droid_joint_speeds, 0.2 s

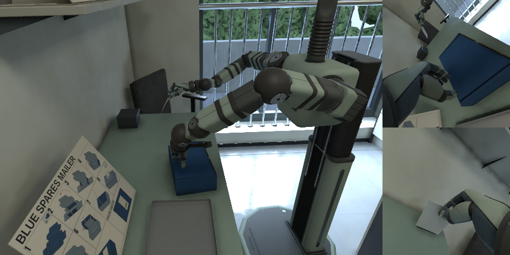R joints 51 83 101 104 -22 22 -81, 582 -420 193, 72 14 -68, 68 -28 67, 0, tips 13 35 103, 14 44 105, 5 38 53, -8 36 47. L joints 115 18 24 76 -10 -39 -81, 566 103 134, 0 0 -100, -14 99 0, 30, tips 12 -18 105, 17 -60 105, 3 -61 106, -10 -61 102. Torso joints 733. Base. Camera 609 855 693, -9 -87 -48, -99 12 -2

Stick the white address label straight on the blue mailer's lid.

[-0.33, -0.23, 0.17, 0.61, -0.42, 0.51, -0.57, 1.00, 0.000, -0.024, 0.004, -0.002, 0.021, 0.009, 0.000, 0.000, 0.000, 0.000, 0.000, 0.000, 0.00, 0.00, 0.00, 0.00, 0.00, 0.00, 0.00, 0.63, 0.000, 0.000, 0.000, 0.000, 0.000, 0.000, 0.000, 0.000, 0.000, 0.000, 0.000, 0.000, -0.001, 0.000, 0.000, 0.00]
